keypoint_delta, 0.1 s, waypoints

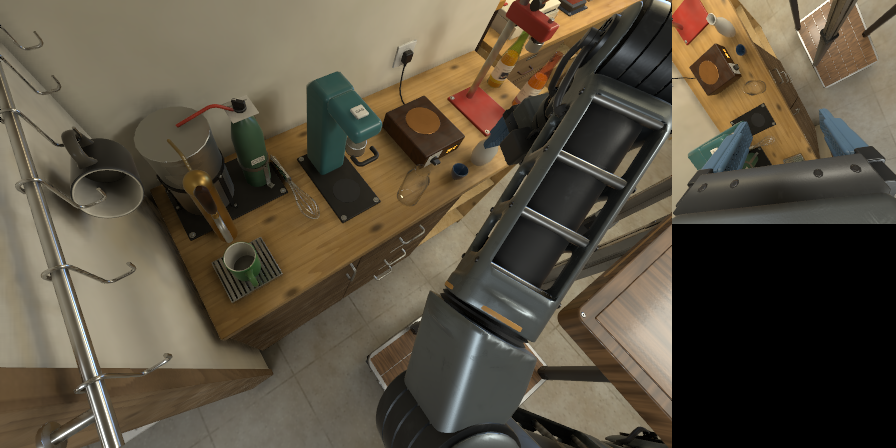R 288 364 270, 13 97 21, 24 17 -96, 94. Camera 1749, 7 90 43, 100 -8 0

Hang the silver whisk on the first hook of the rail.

R498503500498501501503500502
